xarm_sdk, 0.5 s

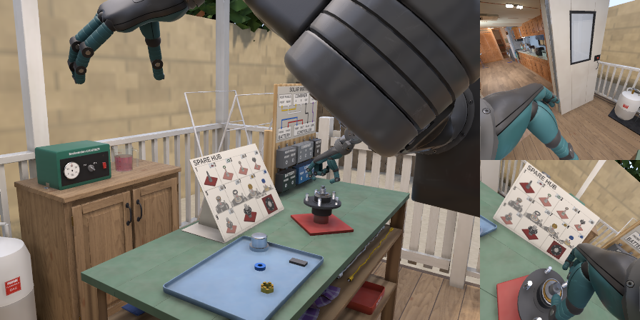R 622 -383 1038, 0 0 -100, 97 23 0, 35, tips 15 12 110, 15 81 111, 6 43 74, -10 40 65. L 336 520 1423, 48 -5 -88, -18 -98 -5, 96, tips 15 12 123, 21 -106 124, 4 -106 125, -13 -107 122. Base. Camera -222 785 1421, 73 -65 -21, -67 -75 2
right.set_servo_cartesian([622.3, -383.5, 1037.9, -180.0, -0.1, 103.2])
right.set_gripper_position(308)
right.move_thumb(15.1, 12.4, 109.8)
right.move_index(15.0, 80.9, 111.2)
right.move_middle(6.1, 43.5, 73.8)
right.move_ring(-9.8, 39.9, 65.4)
left.set_servo_cartesian([336.0, 520.0, 1423.4, -177.0, -28.6, -11.7])
left.set_gripper_position(850)
left.move_thumb(15.0, 12.0, 123.1)
left.move_index(21.1, -105.6, 124.2)
left.move_middle(4.0, -106.2, 125.3)
left.move_ring(-12.6, -106.9, 121.5)
base.move(0.0, 0.0, 0.0)

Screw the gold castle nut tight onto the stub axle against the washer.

right.set_servo_cartesian([580.0, -282.7, 1031.9, -179.6, -0.3, 110.1])
right.set_gripper_position(315)
right.move_thumb(15.0, 12.3, 109.9)
right.move_index(14.7, 81.0, 111.1)
right.move_middle(6.1, 43.9, 74.0)
right.move_ring(-9.9, 40.2, 65.0)
left.set_servo_cartesian([336.0, 520.1, 1423.5, -177.0, -28.6, -11.7])
base.move(0.1, 0.0, 0.0)
